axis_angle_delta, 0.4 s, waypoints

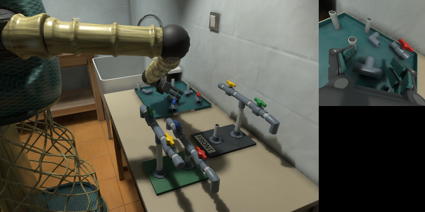R 786 109 60, 73 23 -64, 30 -95 0, 93. Base. Camera 278 -1031 653, 30 82 -48, 94 -35 -2

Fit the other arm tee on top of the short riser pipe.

position: 0.0 0.0 -2.8; rotation: 0.57 0.34 -0.75 0.7
base: 0.0 0.0 0.0
